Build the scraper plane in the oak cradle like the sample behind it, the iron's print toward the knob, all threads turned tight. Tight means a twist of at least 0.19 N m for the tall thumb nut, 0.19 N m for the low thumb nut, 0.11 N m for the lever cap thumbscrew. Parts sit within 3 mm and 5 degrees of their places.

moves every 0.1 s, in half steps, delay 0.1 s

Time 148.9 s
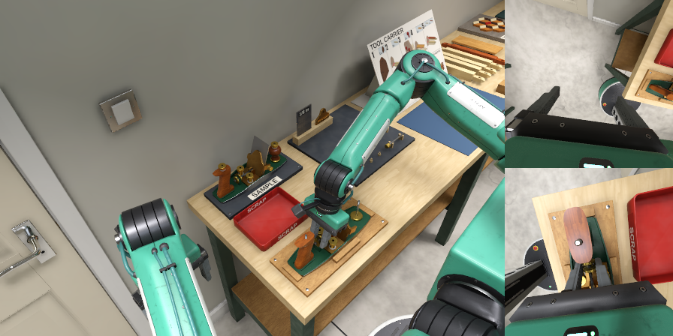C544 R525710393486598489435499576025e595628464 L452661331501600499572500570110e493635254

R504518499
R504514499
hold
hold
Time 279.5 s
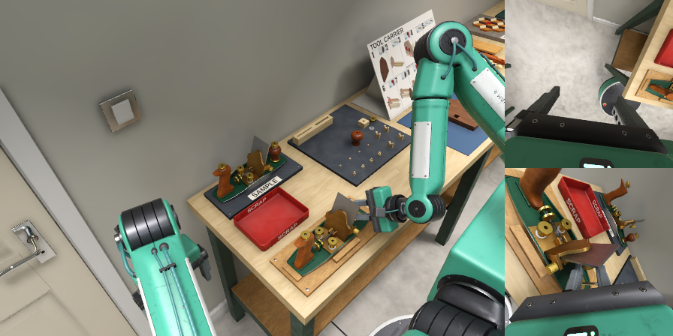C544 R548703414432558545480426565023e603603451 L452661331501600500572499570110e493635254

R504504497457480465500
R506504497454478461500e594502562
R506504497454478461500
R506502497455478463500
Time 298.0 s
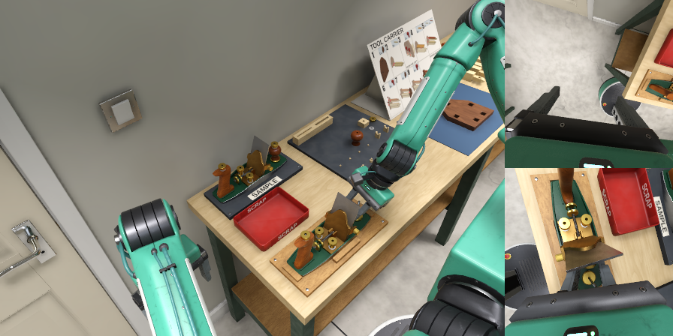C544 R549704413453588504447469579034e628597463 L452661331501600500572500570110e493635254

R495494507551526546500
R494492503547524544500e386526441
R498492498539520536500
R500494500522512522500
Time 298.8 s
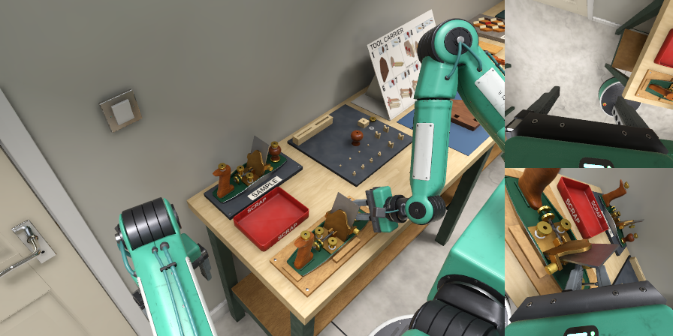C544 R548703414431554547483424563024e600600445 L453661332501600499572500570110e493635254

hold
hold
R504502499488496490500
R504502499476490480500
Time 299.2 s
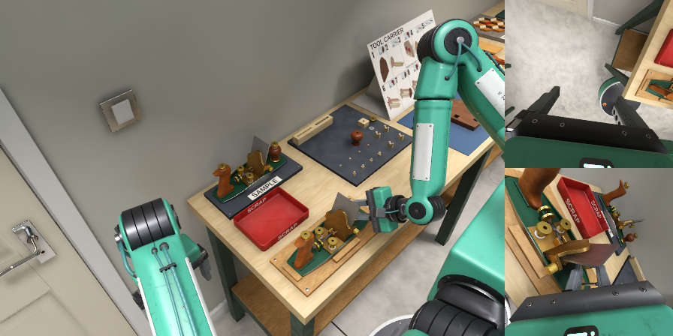C544 R548703414432558545481427565024e603600447 L452661331501600500572499570110e493635254

R504504499466484471500e586492570
R506504497459480465500
R506504497454478461500e592496559
R508504497454478461500
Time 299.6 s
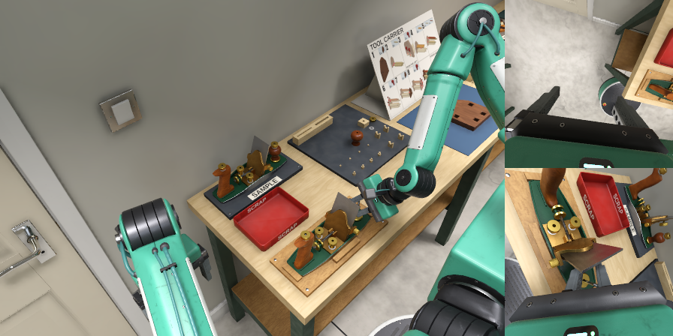C544 R548704414443579521458450576024e617598458 L453661331501600500572500570110e493635254

R506502497455478463500e551534560
R506502497455480465500e536584589
R506502497455480465500
R506502497455478463500
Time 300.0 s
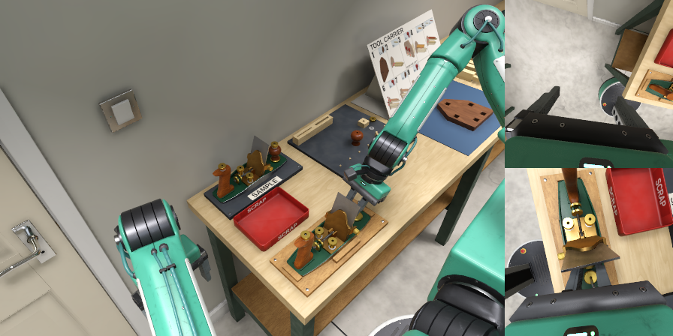C544 R549704413467593484437491577024e630606472 L452661331501600500572500570110e493635254

R506500497453478462500
R506500497453478462500
R506500497454478461500
R506498499454478461500
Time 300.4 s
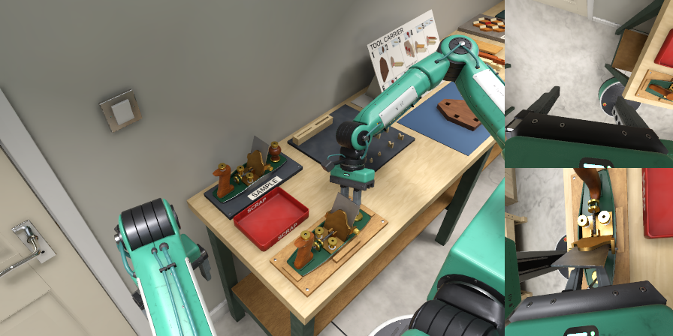C544 R549704412499587450429535561024e629631486 L452661331501600500572500570110e493635254

R506498499454478461500
R506498499454480461500
R506498499454480461500e443576486
R506498501457478463500
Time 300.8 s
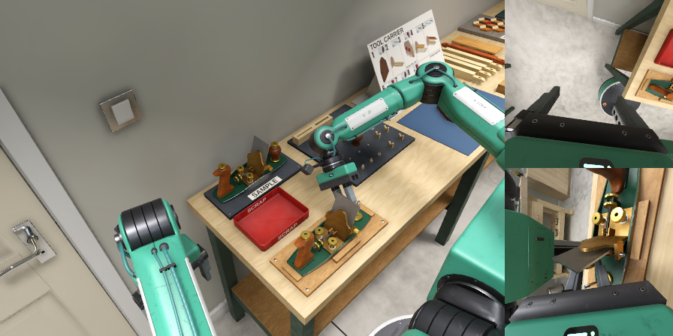C544 R550703412532560427437571531024e619650487 L452661331501600499572500570110e493635254

R504498501464482468500e447552477
R504498501471486477500
R502500502485492486500
R502500502495498495511
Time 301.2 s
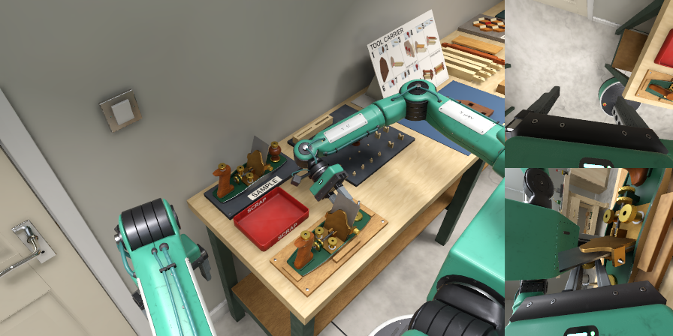C544 R551703411552532421452588503024e610662484 L452661331501600500572500570110e493636254

hold
hold
hold
R502500500502502502500
R502500500515508514500
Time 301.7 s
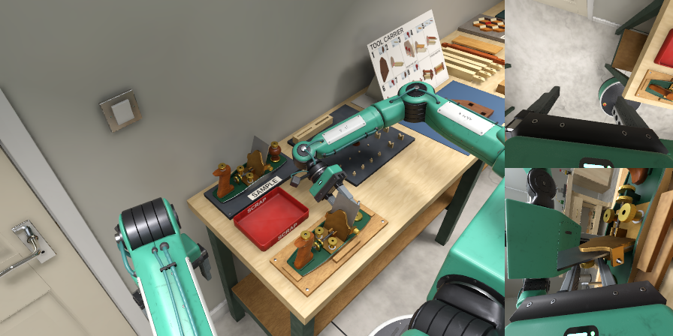C544 R551703412552531421453588503035e609663483 L452661332501600499572500570110e493636254

R502502502529514525500e533442514
R502502502548524540500
R498504500562530552500
R496502503567534557500
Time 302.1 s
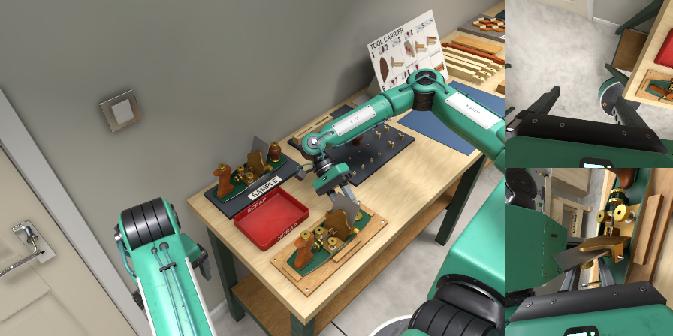C544 R550704412536555425439575526035e616652486 L452661332501600499572500570110e493635254

R497500505567534557500e562370485
R497498505565532555500
R495498505562532554500
R495498505553528547500
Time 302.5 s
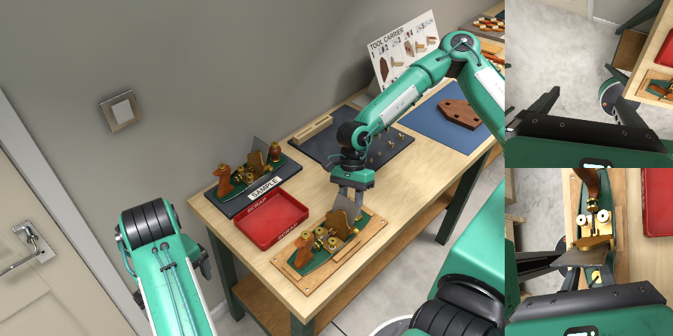C544 R549704413489591460430521568035e630623483 L453661332501600499572500570110e493635254

R497496505543522537500
R501498504538518532500e473394383
R503500506538518530500e466456435
R501498506543522535500e443508476
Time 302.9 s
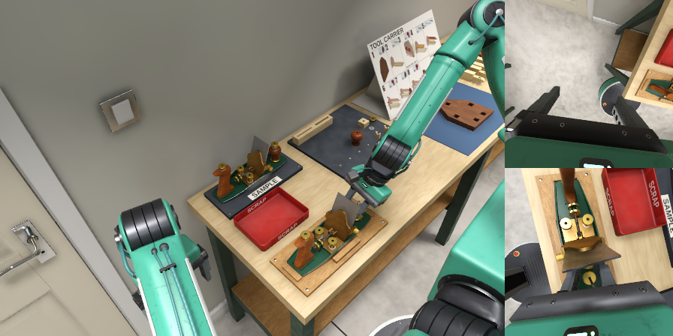C544 R549704413457590497443476578035e628594460 L452661331501600499572500570110e493635254

R497494509551526544500
R494492503549526546500e390526444
R496492499544522541500e388530433
R500492500530516529500
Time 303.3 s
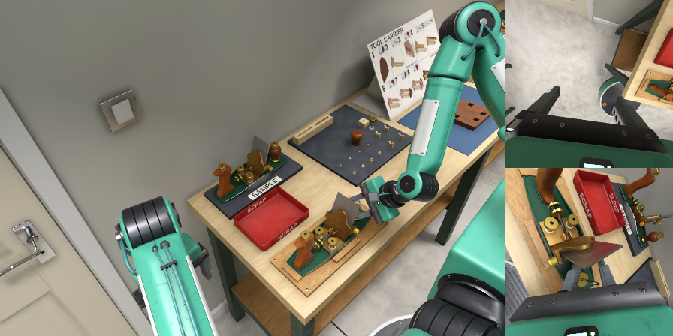C544 R548704414436569534469437571035e611596451 L453661332501600499572500569110e493635254

R502494502515508514500
R505500503505502503465
R502500502500500500500
R502500500
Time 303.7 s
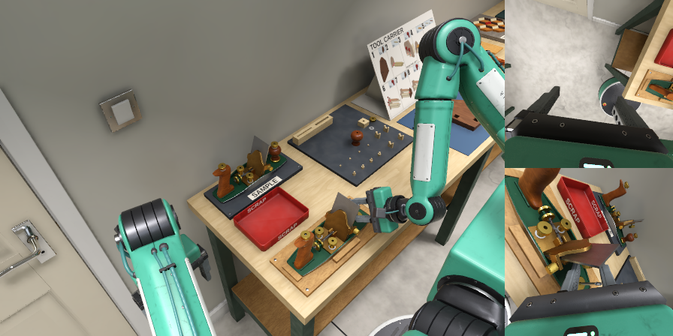C544 R548703414431554547483424563035e601599443 L453661332501600499572500570110e493635254

hold
hold
hold
hold
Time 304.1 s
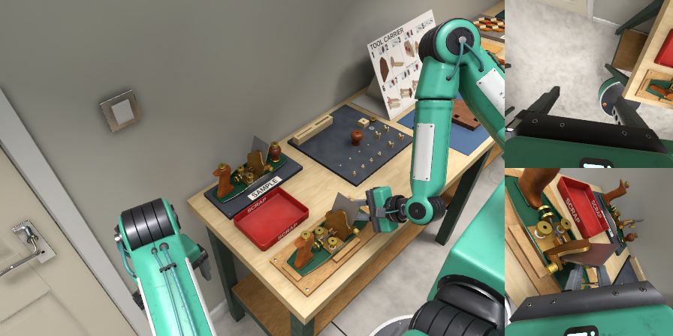C544 R548703414431555547483424563024e601599443 L452661331501600499572500570110e493635254

hold
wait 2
R504500499490496490500
R504502497478490482500
R504502497464484472500e584490572
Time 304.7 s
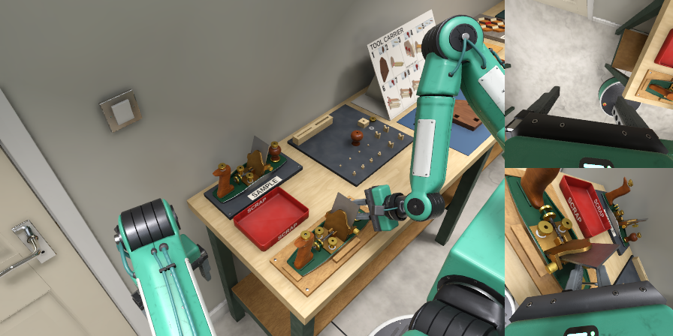C544 R548703414433560543478428566024e603598445 L452661331501600500572499570110e493635254

R506504497457480465500
R506504497455478463500e591494557
R506502497455478463500e575500543
R505502495457478463500e553542568
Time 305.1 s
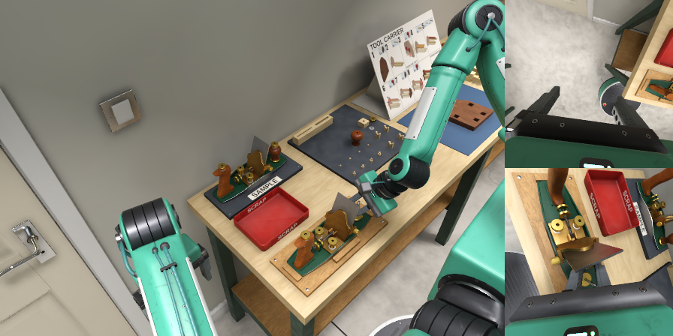C544 R548704414448585511452460578024e622596460 L453661332501600499572500570110e493635254

R504500497457480465500e535584591
R504500497455480463500
R504500497453478464500
R506500497453478462500
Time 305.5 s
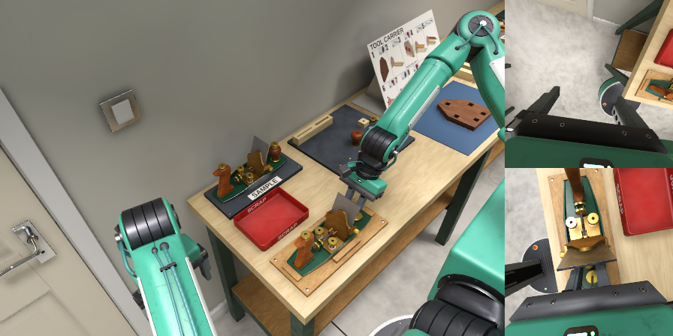C544 R549704413479593471432507573024e631618481 L452661332501600499572500570110e493635254

R506498497454478461500
R506498497454478461500
R508498497454478461500
R508498497454478461500e452582503
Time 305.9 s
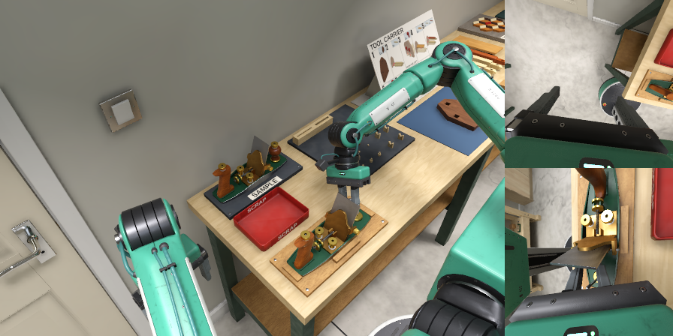C544 R550704412512579439430550551024e625641488 L452661331501600500572500570110e493635254

R508498497456478461500
R506498499457478463500
R506496499457480463500
R506498499464482468500e452562480
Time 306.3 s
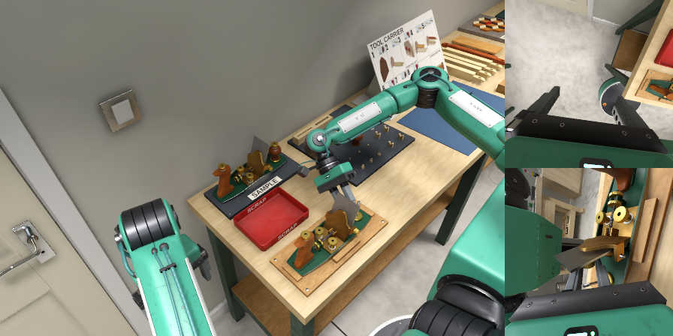C544 R550703412542547422443580517024e614657486 L452661331501600500572500570110e493635254

R504498499473486476500e458536479
R504500501485492486500
R504500501497498494511
hold
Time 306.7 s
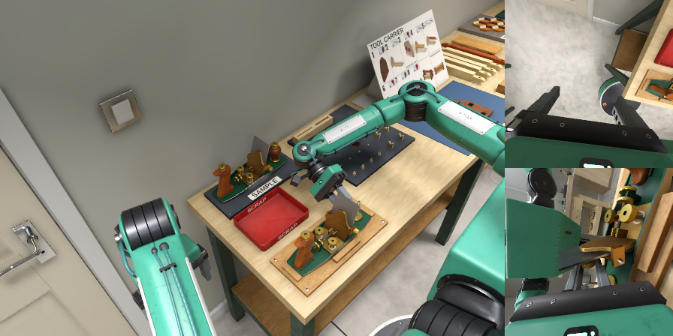C544 R551703412552530420452588502029e609663483 L452661331501600500572500570110e493635254

hold
hold
R502500498502500502500
R502500498514506512500e507472503
R502502500531514525500
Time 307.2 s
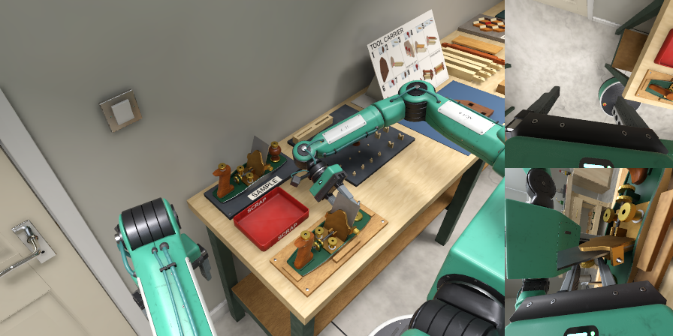C544 R551703412552531421452588503035e609662483 L452661332501600499572500570110e493635254

R502502502548524540500
R498504502560532552500
R497502505567534557500e571374501
R497500505567534557500
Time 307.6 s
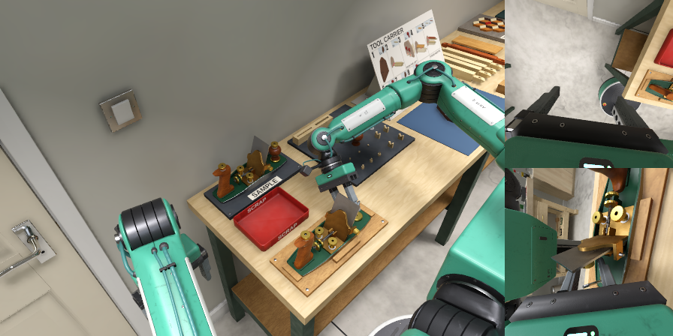C544 R550704412525567431434565539035e620646487 L452661332501600499572500570110e493635254

R494500503565532555500
R495500505562530552500
R497498505553526545500
R498496502541522537500
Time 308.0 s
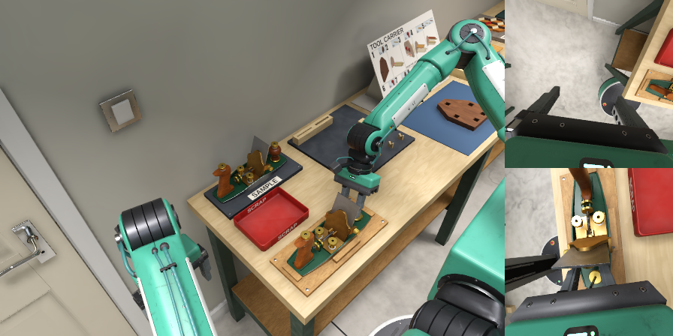C544 R549705413474594476434501575035e630605472 L453661331501600499572500570110e493635254

R501496504536518530500e476396387
R501498506536518528500e470454434
R501500508541522533500e454506482
R497496509548524542500e422522475
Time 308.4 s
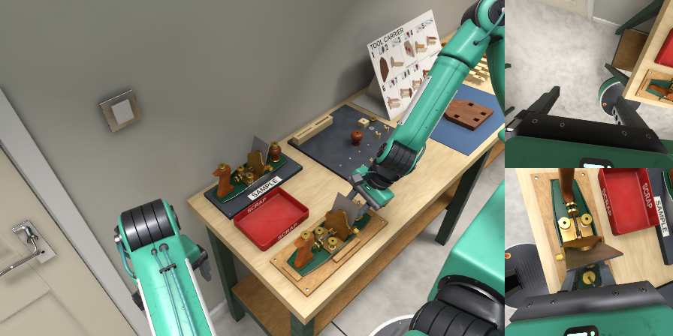C544 R549704413454589503446469578035e627592457 L452661331501600500572499570110e493635254

R495492505549526546500e394516442
R496490499544524541500
R498492498536518532500
R502496500519510517500
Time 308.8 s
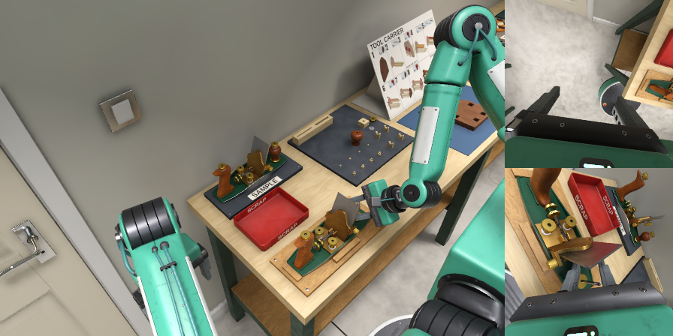C544 R548704414434564539475432569035e607595446 L452661332501600499572500570110e493635254

R505498503505502505465
hold
R504500501500500500500
R504500499
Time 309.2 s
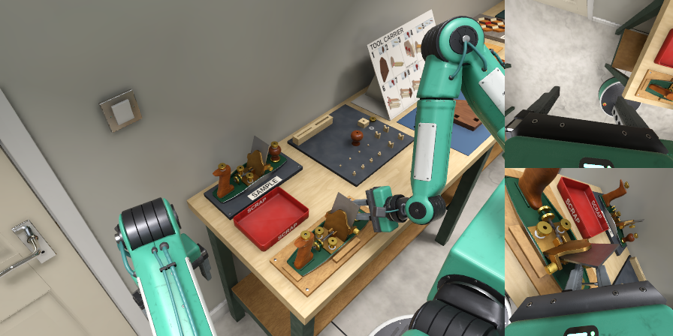C544 R548703414431555547483425563023e601597441 L453661332501600499572500570110e493635254

hold
hold
R504502499490496490500
R504502499478490480500e558488551
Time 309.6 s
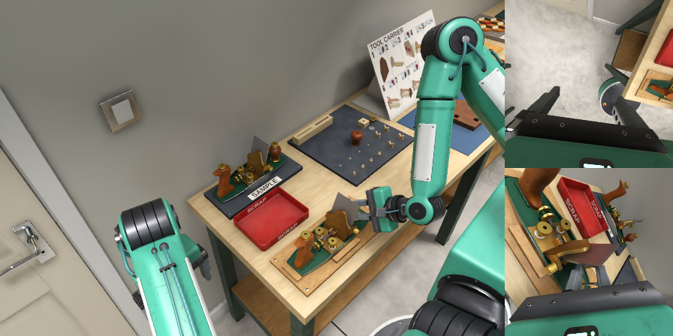C544 R548703414431555547483424563023e601597441 L452661332501600499572500570110e493635254

R504504499466484471500
R506504497457480465500e596490572
R506506497454478461500
R506504497454478461500
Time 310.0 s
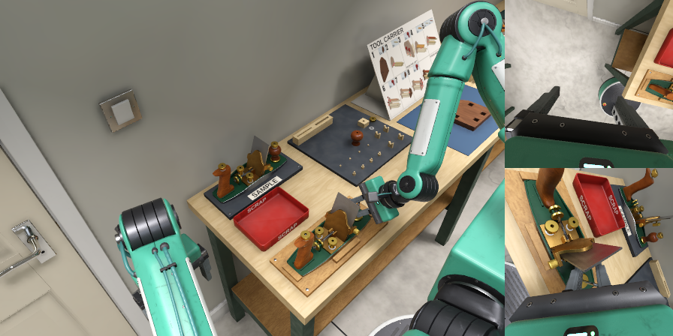C544 R548704414443579520459450576023e622594457 L453661332501600499572500570110e493635254

R505502495457478465500e552536564
R503502495459480467500e535596605
R504502497458480467500
R504502497453478466500
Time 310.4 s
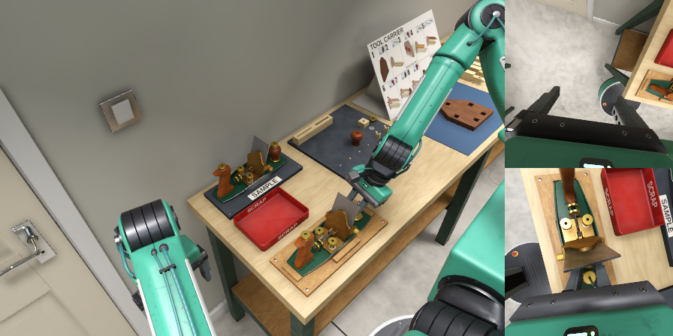C544 R549704413463592491440484578023e630603469 L452661331501600500572499570110e493635254

R506502497453478464500
R506500497454478461500
R506500497454478461500
R506500497454478461500
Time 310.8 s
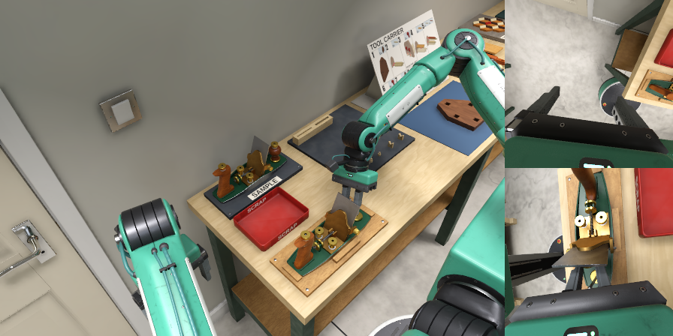C544 R549704413493589455429527565023e629629485 L452661331501600500572500570110e493635254

R506500499454478461500
R506498499454478461500
R506498499454480461500
R506498499456480461500e442574482
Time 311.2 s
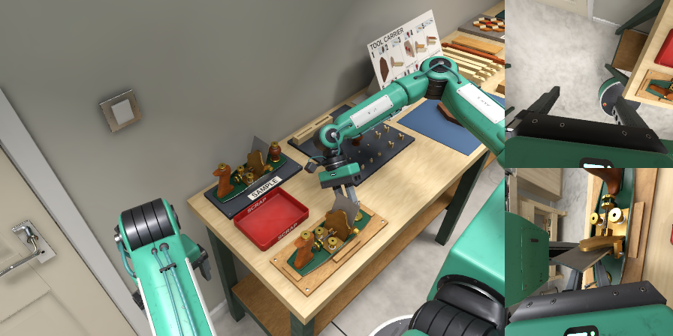C544 R550703412527566430434566536023e620649487 L452661331501600500572500570110e493635254

R506498501461482466500
R504498501471484475500e458540479
R504500501483490485500
R504500501495498493511
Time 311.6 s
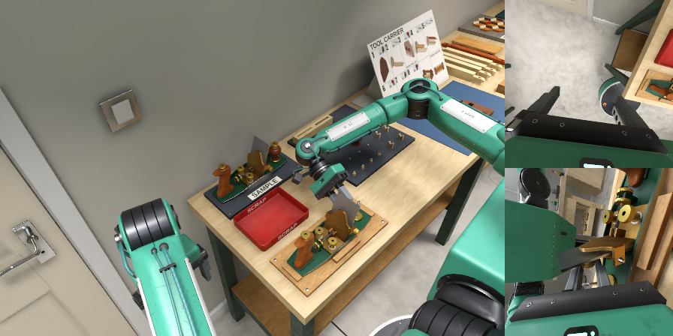C544 R551703411550535421450586506023e610662484 L452661331501600499572500570110e493635254

R502502502500500498500
R502500502
R502500500512506510500e507474503
R502500500527514524500
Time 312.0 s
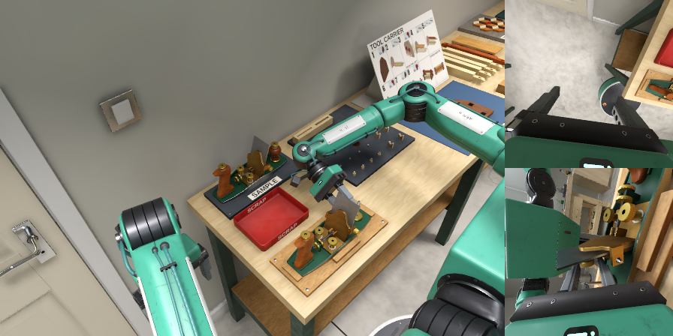C544 R551703412552532421452588504034e610661484 L452661332501600499572500570110e493635254

R500500500545522537500
R498504502559530548500
R499504504567534555500e570382506
R497502505567534559500
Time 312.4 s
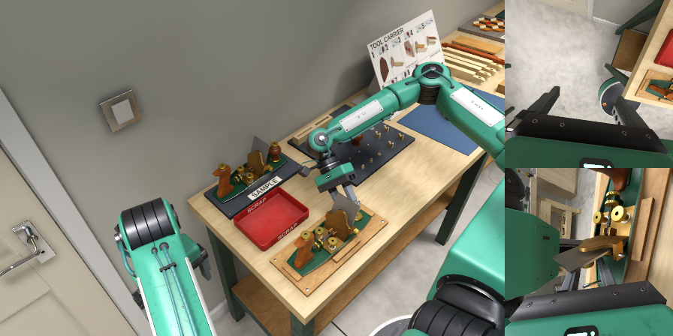C544 R550704412522571433433561543034e623640487 L453661332501600499572500570110e493635254

R494500503565532557500e551360466
R495498505560530552500
R497496505555528545500
R499496504544522539500
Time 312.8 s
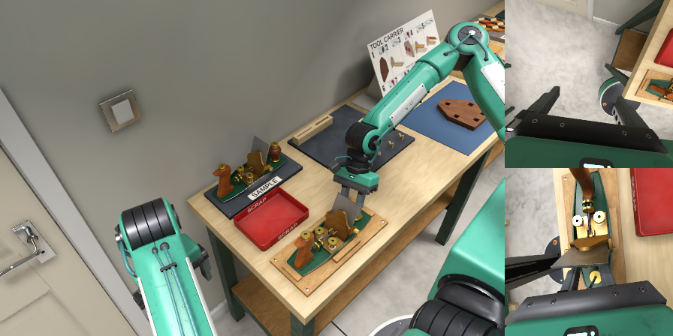C544 R549705413481593468432510572034e630616479 L453661331501600499572500570110e493635254

R498498502536518532500
R501498504536518528500e469426404
R503500506540520531500e457490463
R499498508546524541500
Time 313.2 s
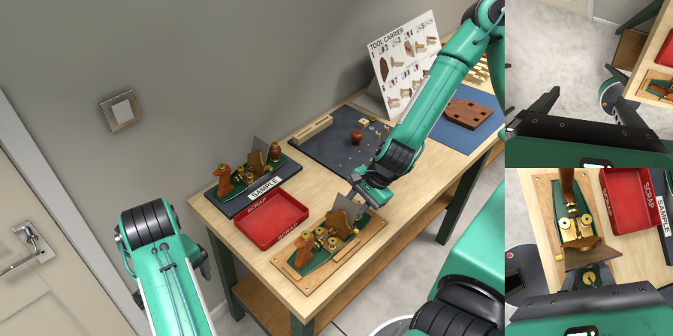C544 R549704413453588506447467578034e624592455 L452661331501600500572499570110e493635254

R495492507549526546500
R494490501546524543500e388528441
R498492498539520534500
R500494500522512520500
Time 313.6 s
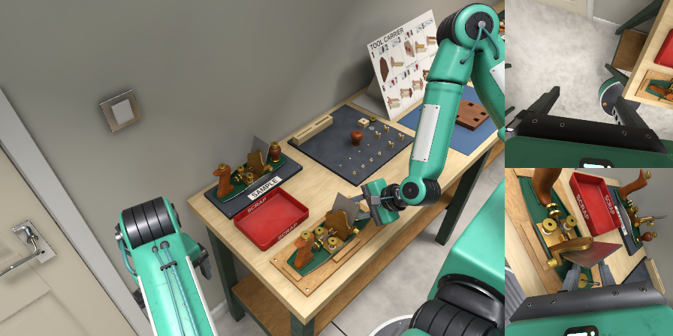C544 R548704414434565538473433569034e608595448 L452661332501600499572500570110e493635254

R502498502508504509466
R505498503
hold
hold
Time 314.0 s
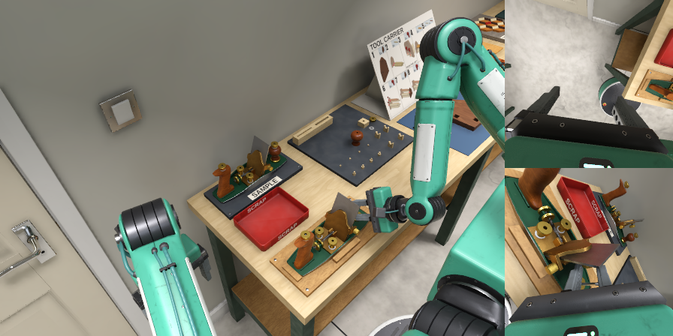C544 R548703414431555547484425564023e601598442 L453661332501600499572500570110e493635254

hold
hold
hold
R504500499490494490500
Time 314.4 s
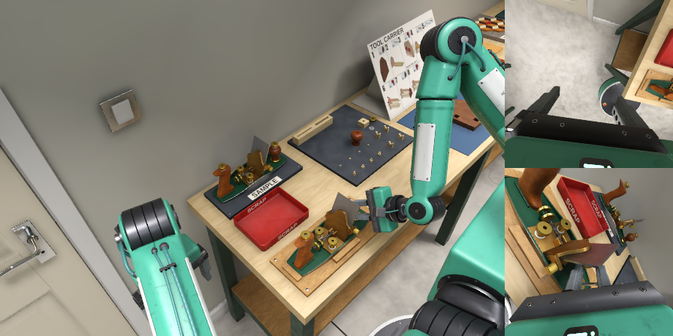C544 R548703414431555547484425564023e601598442 L452661332501600499572500570110e493635254

R504502499478488480500
R504504499466484471500e586490572
R506504499459480465500
R506504497454478461500e589490553
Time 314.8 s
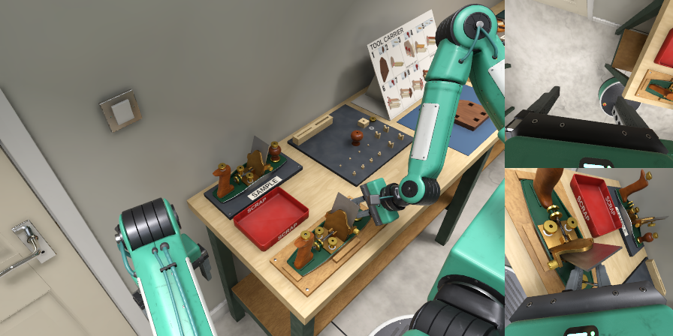C544 R548704414438573529465441573023e612596452 L453661332501600500572500570110e493635254

R506504497454478461500
R506502497457480465500e550536564
R503500495458480467500e536602609
R505502495455478463500e521638618
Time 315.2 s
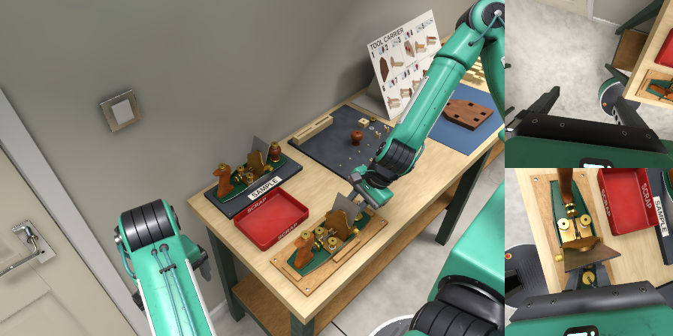C544 R548704414459591495442478579024e628597464 L452661331501600500572499570110e493635254

R507504495452476460500
R507504495455478465500
R505502495464484472500
R505502495478490482500
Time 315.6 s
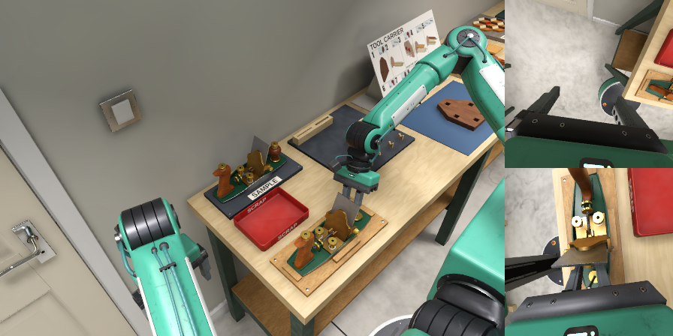C544 R549704413487591461430519569024e631624484 L452661332501600499572500570110e493635254

hold
R505502495497498496500
hold
R506502497498498498510
R506502497498498498503
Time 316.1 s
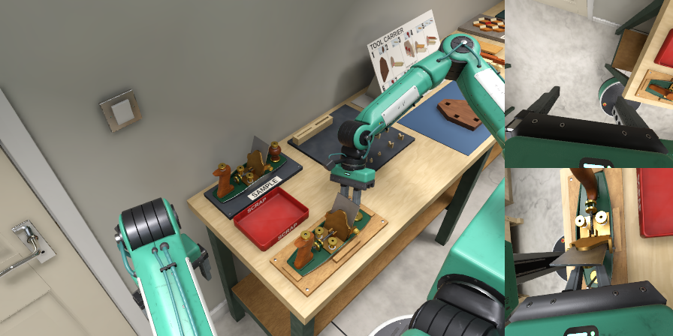C544 R549704413492589456429527566023e630630486 L452661332501600499572500570110e493635254

R506502497497498496508
R504500499500500498500
hold
R503490504
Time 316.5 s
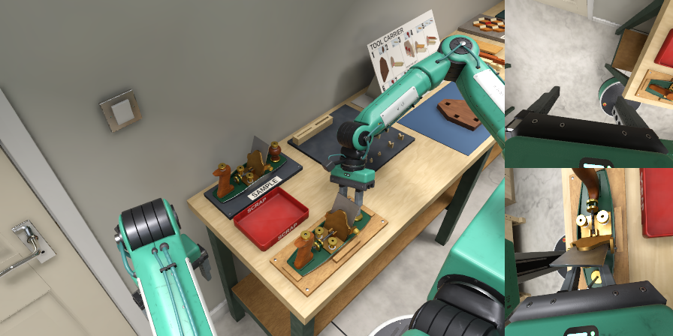C544 R549704413494589455429528565034e629631486 L452661331501600499572500570110e493635254

R503480508
R505466517
R509454529e525486502
R515454550502500500500e537484503
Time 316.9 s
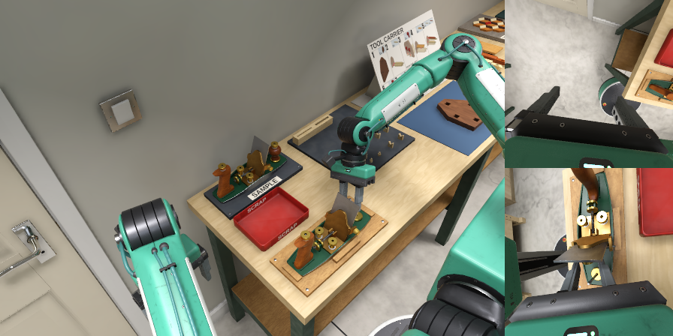C544 R549700415494589455429528565034e632630486 L452661331501600499572500570110e493635254

R521462573506498501522
R526474591512496500500
R528484599516496499500
R531496602518496499500e544494506
